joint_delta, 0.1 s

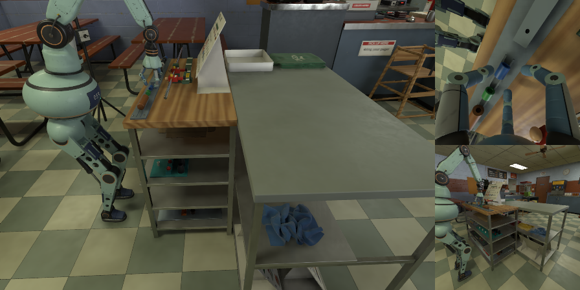R joints -8 27 123 1 29 8, 355 61 865, -12 1 -99, 99 -1 -12, 55, tips 0 -35 147, 31 18 147, -30 18 147. Torso joints 286. Base. Camera 645 -1222 1332, 3 83 -56, 100 -4 0

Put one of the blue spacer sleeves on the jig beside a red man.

R501521499499480494501t500500500i500500500m500500500 B500500500
